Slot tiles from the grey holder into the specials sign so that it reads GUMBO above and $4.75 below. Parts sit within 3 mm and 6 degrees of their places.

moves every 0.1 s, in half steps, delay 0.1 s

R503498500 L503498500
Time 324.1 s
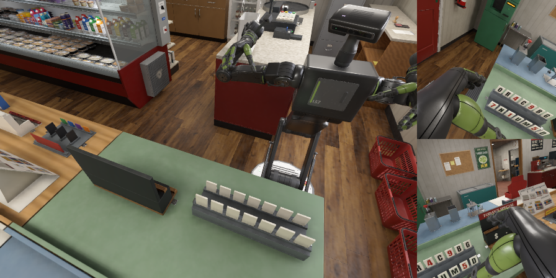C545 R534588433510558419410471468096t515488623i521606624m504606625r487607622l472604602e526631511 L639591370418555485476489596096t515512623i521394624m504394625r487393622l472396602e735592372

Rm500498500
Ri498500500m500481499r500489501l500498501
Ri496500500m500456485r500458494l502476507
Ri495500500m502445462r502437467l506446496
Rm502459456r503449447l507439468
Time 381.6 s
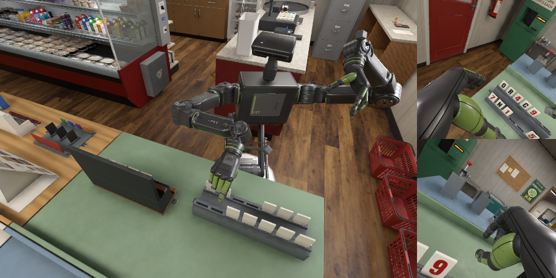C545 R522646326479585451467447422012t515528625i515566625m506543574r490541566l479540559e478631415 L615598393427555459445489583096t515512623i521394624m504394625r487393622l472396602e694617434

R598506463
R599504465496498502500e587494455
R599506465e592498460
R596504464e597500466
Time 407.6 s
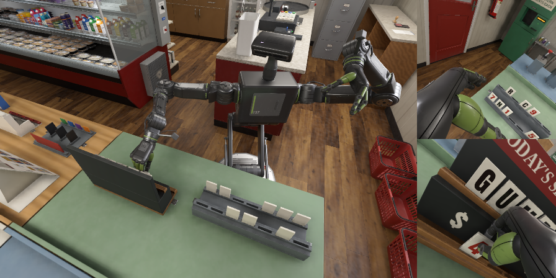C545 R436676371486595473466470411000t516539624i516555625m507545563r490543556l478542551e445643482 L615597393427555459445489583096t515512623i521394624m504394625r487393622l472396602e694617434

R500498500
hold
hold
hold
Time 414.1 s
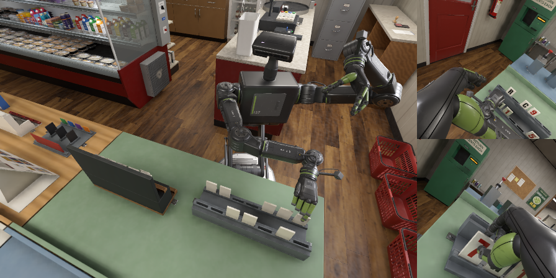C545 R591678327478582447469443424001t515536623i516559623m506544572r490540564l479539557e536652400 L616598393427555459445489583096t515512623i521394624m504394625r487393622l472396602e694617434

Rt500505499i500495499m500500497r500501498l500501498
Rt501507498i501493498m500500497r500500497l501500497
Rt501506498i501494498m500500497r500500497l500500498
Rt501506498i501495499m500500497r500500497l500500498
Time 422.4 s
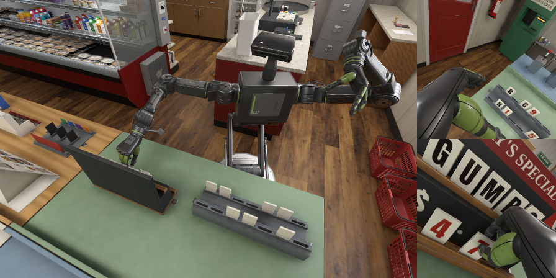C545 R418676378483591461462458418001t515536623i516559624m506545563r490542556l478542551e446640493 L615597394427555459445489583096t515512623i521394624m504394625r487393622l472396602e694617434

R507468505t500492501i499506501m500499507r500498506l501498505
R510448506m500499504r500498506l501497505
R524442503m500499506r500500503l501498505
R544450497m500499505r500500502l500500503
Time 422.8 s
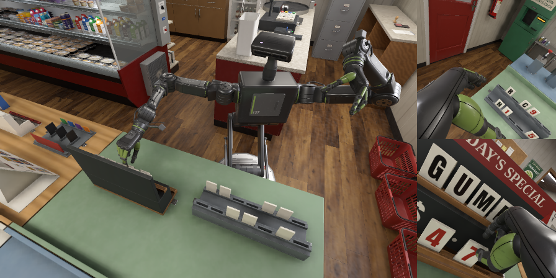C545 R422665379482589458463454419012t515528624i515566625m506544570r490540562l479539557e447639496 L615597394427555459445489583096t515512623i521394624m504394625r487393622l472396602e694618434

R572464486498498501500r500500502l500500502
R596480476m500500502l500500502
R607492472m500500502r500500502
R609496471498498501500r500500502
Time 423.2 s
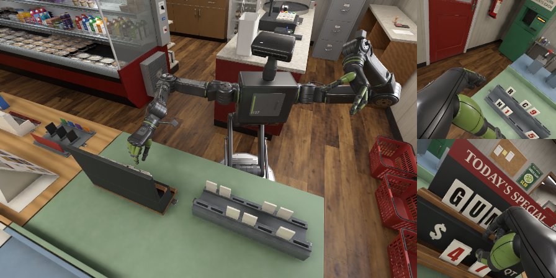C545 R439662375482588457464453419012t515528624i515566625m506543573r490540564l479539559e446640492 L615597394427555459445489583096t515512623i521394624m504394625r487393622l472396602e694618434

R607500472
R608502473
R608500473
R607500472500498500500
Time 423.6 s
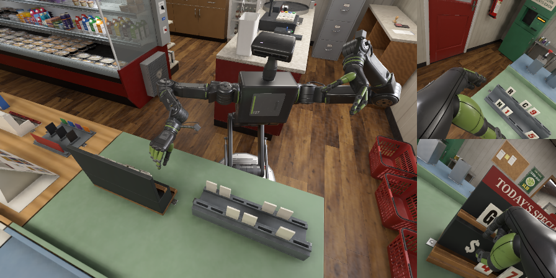C545 R463662370482588456465452420011t515528624i515566625m506543574r490540566l479540559e444643479 L615597393427555459445489583096t515512623i521394624m504394625r487393622l472396602e694617434

R607502472498498501500
R607502472
R607500472e520514394 Le500500500
R608500473499498503500
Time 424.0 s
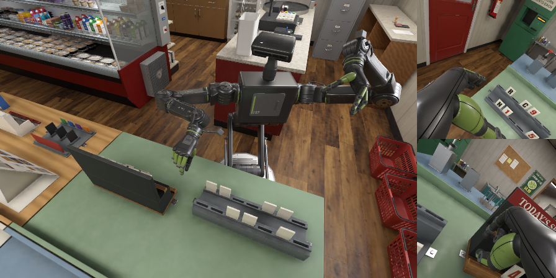C545 R486662364482587455465451420011t515528624i515566625m506543574r490540566l479540559e447647457 L615597393427555459445489583096t515512623i521394624m504394625r487393622l472396602e694617434

R608500473
R607504474500498500500
R604508474500498500500
R598512475e562510408
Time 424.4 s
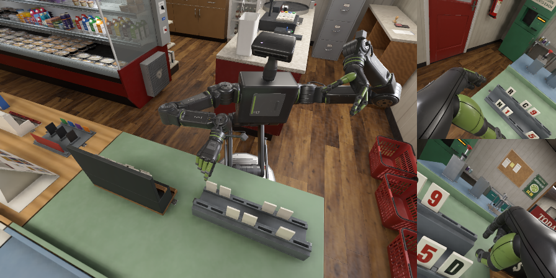C545 R509663358481587454467450420011t515528624i515566625m506543574r490540566l479540559e458650434 L615598393427555459445489583096t515512623i521394624m504394625r487393622l472396602e694617434

R578516481e553506433
R550516487498500501500e539510459
R522510495e516504483
hold
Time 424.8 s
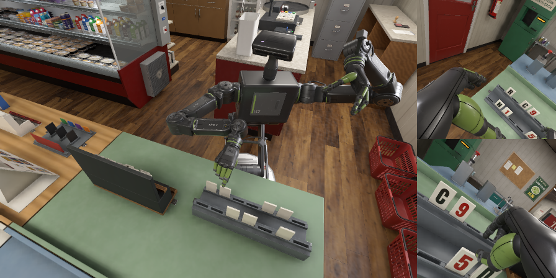C545 R522667354481586454467450420011t515528624i515566625m506543574r490540566l479540559e467652423 L615598393427555459445489583096t515512623i521394624m504394625r487393622l472396602e694617434

hold
hold
hold
hold
hold
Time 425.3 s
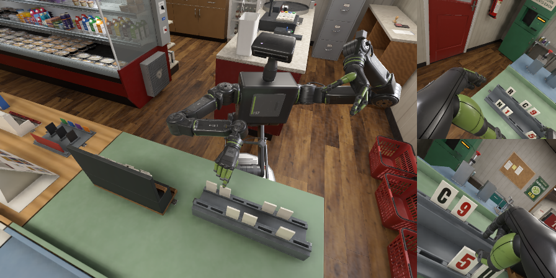C545 R521667354481586453468450420011t515528624i515566625m506543574r490540566l479540559e466652423 L615598393427555459445489583096t515512623i521394624m504394625r487393622l472396602e694618434

R499500503
hold
R499498503
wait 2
R499508503
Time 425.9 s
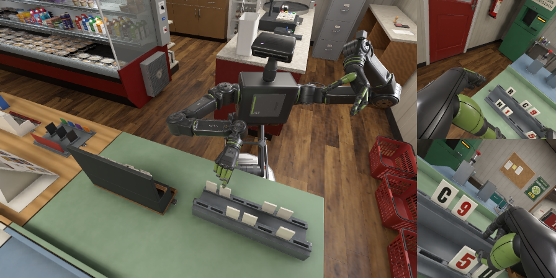C545 R521667355481586454468450420011t515528624i515566625m506543574r490540566l479540559e466652423 L615598393427555459445489583096t515512623i521394624m504394625r487393622l472396602e694618434

R499520503
R499532503
R501538502
R501536502t500504499i500495499m500500499
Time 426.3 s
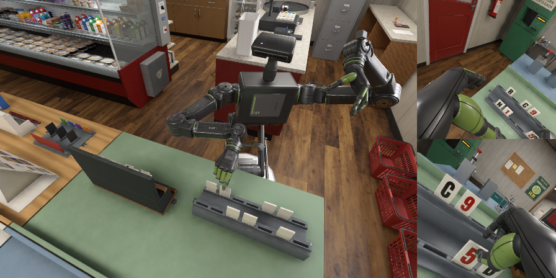C545 R521674355481586453467450420011t515528624i515566625m506543574r490540566l479540559e466655424 L615598393427555459445489583096t515512623i521394624m504394625r487393622l472396602e694618434

R501526502500498500500t500502500i500498500m500501500
R499512503t500503499i500497499
Rt500500501i500500501
Rt500502500i500497500
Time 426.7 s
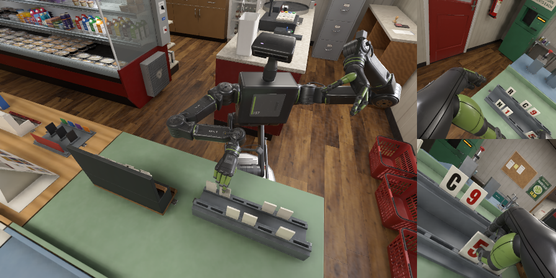C545 R521678355482587453468450420007t515531624i515562625m507544574r490540566l479540559e466657425 L615598393427555459445489583096t515512623i521394624m504394625r487393622l472396602e694618434

Rt500502501
R500498500t500504500i501495500
Rt500504500i501496500
Rt499504500i500496500
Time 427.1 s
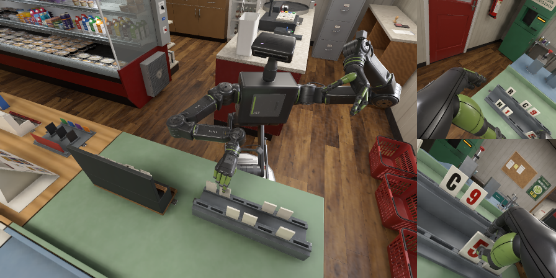C545 R521678354481586453468450420002t515534624i516558626m507544574r490540566l479540559e466657425 L615598393427555459445489583096t515512623i521394624m504394625r487393622l472396602e694618434

Rt499504500i500495500
Rt499502500
Rt501503499i501496499
R499498503t501507497i501493496m500500497r500500498l500500498
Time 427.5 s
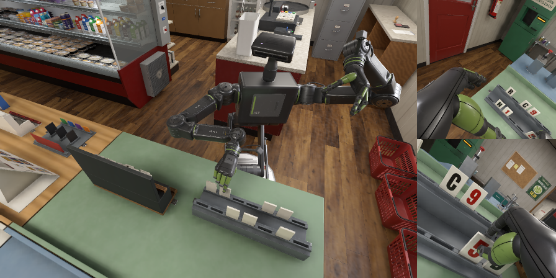C545 R521677355481587453468450420000t515535625i516556626m507544574r490540566l479540559e466657425 L615598393427555459445489583096t515512623i521394624m504394625r487393622l472396602e694618434

R499494503t502512496i502490496r500500497
R498472501t501511496m500500497l501500497
R500446500m500500497r500500497
R501420502m500500497r500500497l501501498e508460489
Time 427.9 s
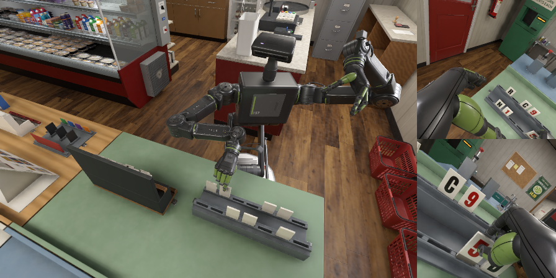C545 R521672354481586453468450420000t515537623i517554625m507544570r491540562l479540557e466655424 L615598393427555459445489583096t515512623i521394624m504394625r487393622l472396602e694618434

R499406503t501510497m500500497l500500498e508450489
R490414507m500500497r500500497l500500498
R476436515
R447462528497502499500i501491496m500500497r500501497l500501498
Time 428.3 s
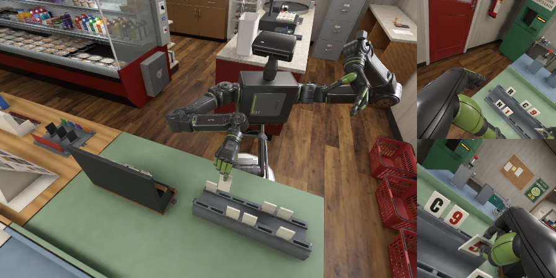C545 R519655356481586453468450420000t515538624i517554625m507544567r491540559l479540554e465646424 L615598393427555459445489583096t515512623i521394624m504394625r487393622l472396602e694617434

R423486542497504499500
R408506549498506501500m500500497l500501498
R406514548496504502500m500501498r499501499l500501498
R407516546498502501500
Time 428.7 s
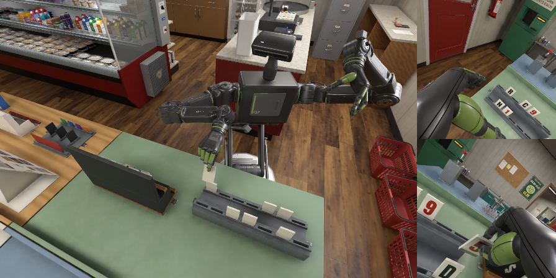C545 R500655365479585452466448422000t515538624i516554625m507545564r490541557l479541552e452647443 L615597393427555459445489583096t515512623i521394624m504394625r487393622l472396602e694617434

R406514544498502501500
R405512542t502510497m500500499r500501499
R404512540500502500500
R404512540e491480623
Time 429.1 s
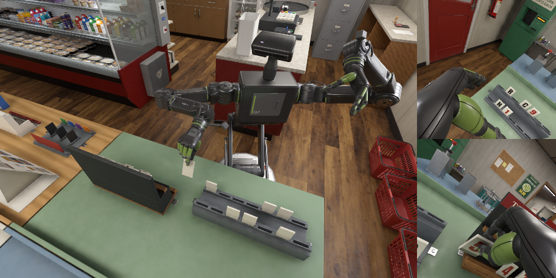C545 R479658374479585452465447423000t515538624i516554625m507545563r490542556l478542551e445644472 L615597393427555459445489583096t515512623i521394624m504394625r487393622l472396602e694617434

R404512538e501486615
R404510538
R403510539
R402512537
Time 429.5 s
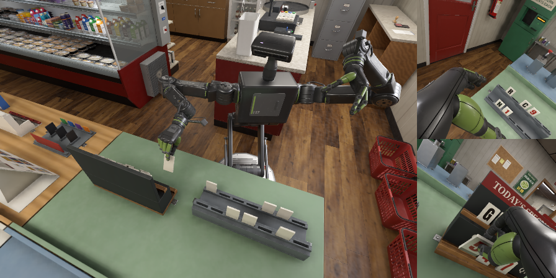C545 R457662382479585452465448422000t515538624i516554625m507545563r490542556l478542551e447640496 L615597394427555459445489583096t515512623i521394624m504394625r487393622l472396602e694618434

R404512536
R403510532504500500500
R402508528512500498500
R400504522521500493500e504470500
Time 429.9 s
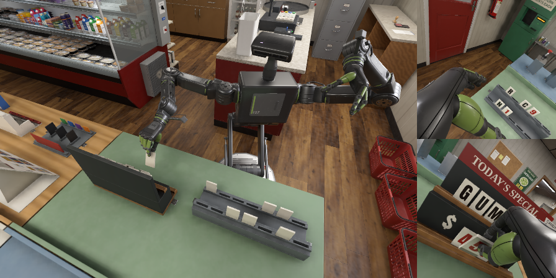C545 R435665389480588456464452420000t515538624i516554625m507545563r490542556l478542551e451635507 L615597394427555459445489583096t515512623i521394624m504394625r487393622l472396602e694618434

R401502515528500489500e495478478
R410502505530500488500e486494457
R421504497530500488500
R435508485526500488500
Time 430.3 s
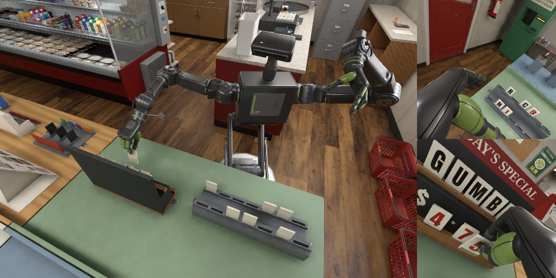C545 R415666391488596476461474412000t515538624i516554625m507545563r490542556l478542551e448633498 L615597394427555459445489583096t515512623i521394624m504394625r487393622l472396602e694618434

R445512473519500492500
R462514464514500497500
R478512464510500497500
R492506477506502499500
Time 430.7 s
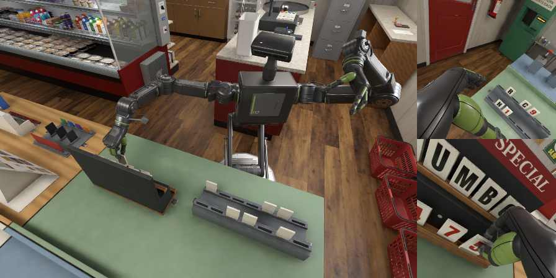C545 R406670385493599488460486409000t515538624i516554625m507545563r490542556l478542551e445639483 L615597393427555459445489583096t515512623i521394624m504394625r487393622l472396602e694618434

hold
hold
hold
hold
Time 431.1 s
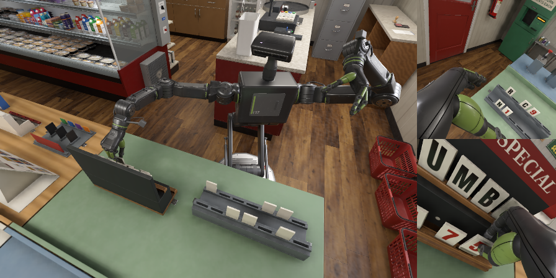C545 R406670384493599489459487410000t515538624i516554625m507545563r490542556l478542551e445640481 L615597393427555459445489583096t515512623i521394624m504394625r487393622l472396602e694618434

hold
R504496498
hold
hold
Ri501492498r500501500
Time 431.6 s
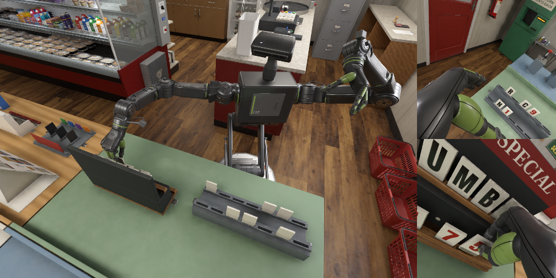C545 R406670384493599489459487410000t515538624i516554625m507545563r490542556l478542551e445640481 L615597393427555459445489583096t515512623i521394624m504394625r487393622l472396602e694618434

hold
hold
R502500499498500501500t502510497i502490497
R504504500494502501500
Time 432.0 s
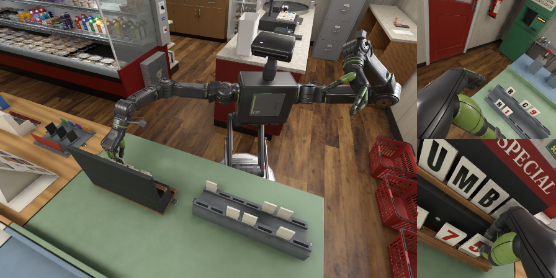C545 R406670383493599488459486410000t515538624i516554625m507545562r490543556l478542551e445640481 L615597393427555459445489583096t515512623i521394624m504394625r487393622l472396602e694618434

R504506500
R503508501
R499508498
R498508496
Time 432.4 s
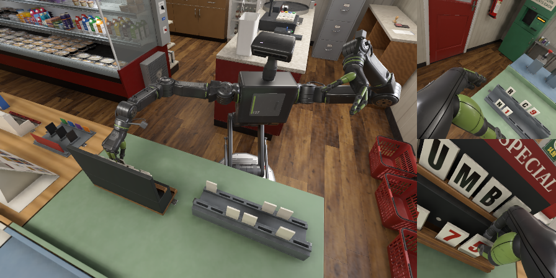C545 R406672383492599486459484410000t516538624i517554626m507545562r490543556l478542551e445639483 L615597393427555459445489583096t515512623i521394624m504394625r487393622l472396602e694618434

R498508496
R497508499
R503496501
hold
